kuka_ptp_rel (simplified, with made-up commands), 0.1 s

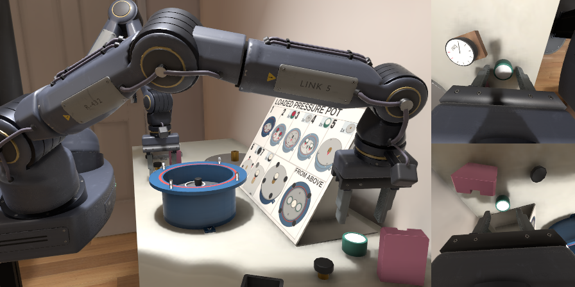R joints 25 58 13 39 -14 79 -96, 632 -388 80, 6 29 -96, -98 20 0, 57. L joints -3 31 12 133 -52 33 -29, 315 143 26, 0 0 -100, -100 2 0, 59. Torso joints 464. Base. Camera 288 -844 327, 19 96 -21, 98 -20 -3

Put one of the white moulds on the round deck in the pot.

L: PTP_REL {A1 0.03, A2 0.02, A3 0.04, A4 -0.05, A5 0.07, A6 0.07, A7 -0.09}
L: GRIP(33.4)
